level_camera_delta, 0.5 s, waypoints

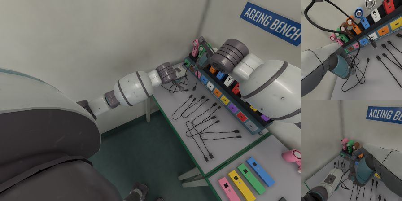R 238 450 522, -34 88 33, 69 -1 73, 0, tips 25 46 133, 32 61 135, 9 56 79. L 168 632 579, 2 97 24, -65 19 -73, 0, tips 21 -48 153, 24 -69 154, 9 -54 81. Base. Camera 743, 0 82 57, 100 0 0

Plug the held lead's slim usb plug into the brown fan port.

R556547482506502506500t501509495i497493494m500500500 L524475527539555545500t501487495i502514495m500499497 B500500500
